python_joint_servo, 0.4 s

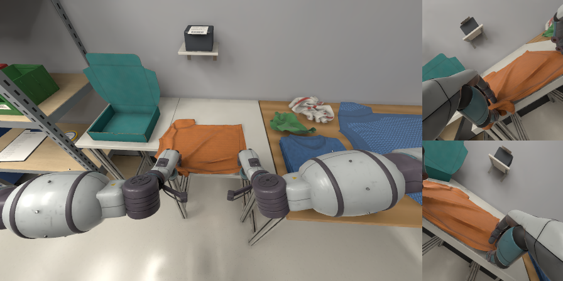R joints 104 52 -117 139 -2 -84 106, 563 -128 29, 35 0 -94, 94 1 35, 18, tips 21 39 153, 30 77 154, 6 77 154. L joints 79 59 -88 140 -4 -79 88, 559 143 34, 34 -1 -94, -94 5 -34, 17, tips 21 -39 153, 30 -77 155, 6 -77 155. Torso joints 433. Base. Head 0 48. Camera 217 0 584, 67 0 -74, 0 -100 0
right.servo_j([1.816, 0.911, -2.035, 2.427, -0.043, -1.465, 1.845])
right.gripper.move(0.018)
right.move_thumb(0.021, 0.039, 0.153)
right.move_index(0.030, 0.077, 0.154)
right.move_middle(0.006, 0.077, 0.154)
left.servo_j([1.377, 1.027, -1.543, 2.448, -0.078, -1.385, 1.532])
left.gripper.move(0.017)
left.move_thumb(0.021, -0.039, 0.153)
left.move_index(0.030, -0.077, 0.155)
left.move_middle(0.006, -0.077, 0.155)
torso.move(0.433)
base.move(0.000, 0.000, 0.000)
head.move(0.001, 0.839)

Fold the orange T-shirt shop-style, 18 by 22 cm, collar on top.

right.servo_j([1.872, 0.962, -2.034, 2.452, 0.026, -1.374, 1.776])
right.gripper.move(0.029)
right.move_thumb(0.022, 0.033, 0.153)
right.move_index(0.030, 0.083, 0.154)
right.move_middle(0.006, 0.083, 0.154)
left.servo_j([1.429, 1.054, -1.541, 2.473, 0.014, -1.356, 1.499])
left.gripper.move(0.028)
left.move_thumb(0.021, -0.032, 0.153)
left.move_index(0.030, -0.084, 0.155)
left.move_middle(0.006, -0.084, 0.155)
